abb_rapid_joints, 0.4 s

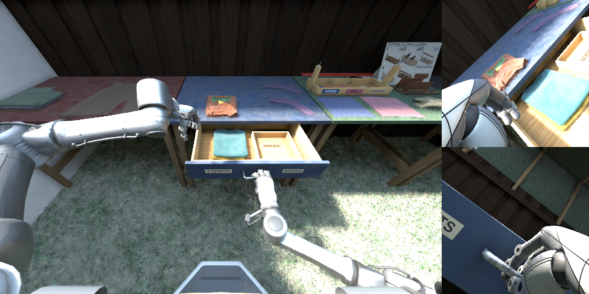R joints 4 40 -58 111 -69 -60 102, 521 -168 705, 77 0 -64, 64 -1 77, 0, tips 19 50 132, 30 57 134, 7 56 132, -11 61 130. L joints 64 58 -59 130 50 -78 65, 605 122 917, 3 -1 -100, -94 34 -3, 59, tips 12 -13 134, 25 -88 135, 7 -89 135, -11 -89 132. Torso joints 601. Base. Head 0 45. Camera 137 -1 1302, 70 0 -71, 0 -100 0
T_ROB_R: MoveAbsJ [4.4,39.9,-57.6,111.3,-68.9,-60.1,101.5], vmax, fine, tool0;
T_ROB_R: g_MoveTo 0.0;
T_ROB_R: Set_thumb [18.7,50.5,131.8];
T_ROB_R: Set_index [30.1,56.8,133.6];
T_ROB_R: Set_middle [6.6,56.0,131.7];
T_ROB_R: Set_ring [-11.0,61.2,130.1];
T_ROB_L: MoveAbsJ [64.0,57.8,-58.7,129.7,50.2,-77.8,65.0], vmax, fine, tool0;
T_ROB_L: g_MoveTo 59.4;
T_ROB_L: Set_thumb [12.4,-12.8,133.7];
T_ROB_L: Set_index [24.8,-88.3,135.3];
T_ROB_L: Set_middle [6.6,-88.7,135.3];
T_ROB_L: Set_ring [-11.2,-89.3,131.6];
Set_torso [601.3];
Set_base [0.0,0.0,0.0];
Set_head [0.1,45.0];

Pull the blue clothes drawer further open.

T_ROB_R: MoveAbsJ [2.3,40.5,-58.3,113.7,-70.7,-61.0,100.9], vmax, fine, tool0;
T_ROB_R: Set_thumb [22.2,83.4,113.3];
T_ROB_R: Set_index [21.0,38.4,124.1];
T_ROB_R: Set_middle [6.3,51.1,129.8];
T_ROB_R: Set_ring [-11.0,59.2,129.6];
T_ROB_L: MoveAbsJ [63.9,57.9,-58.7,129.9,50.1,-77.8,65.1], vmax, fine, tool0;
T_ROB_L: g_MoveTo 59.1;
T_ROB_L: Set_thumb [12.3,-13.3,133.7];
T_ROB_L: Set_index [24.8,-88.4,135.3];
T_ROB_L: Set_middle [6.6,-89.3,135.2];
T_ROB_L: Set_ring [-11.3,-89.2,131.6];
Set_base [-0.1,0.0,0.0];
Set_head [-0.1,44.9];
